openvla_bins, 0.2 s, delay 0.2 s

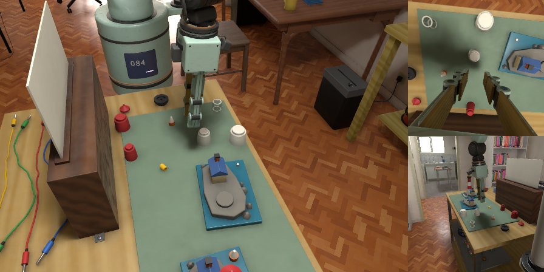R -34 -62 871, -9 75 65, 22 66 -72, 41. Camera 696, 0 -72 -69

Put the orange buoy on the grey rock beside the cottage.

113 116 155 127 120 131 59
